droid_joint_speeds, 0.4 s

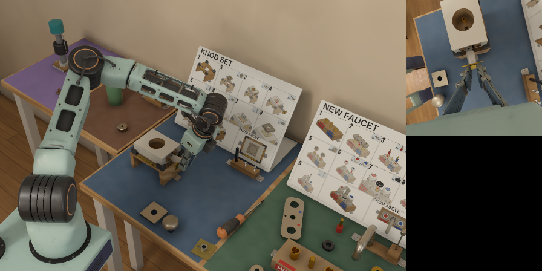R joints 157 -67 103 107 79 91 24, 473 -124 904, 7 34 -94, 97 -22 -1, 15. Torso joints 356. Base. Camera -475 -615 1963, 68 31 -66, 42 -91 1

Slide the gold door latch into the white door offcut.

[0.01, 0.00, 0.00, -0.05, 0.00, 0.01, 0.04, 1.00, 0.000, 0.000, 0.000, 0.000]
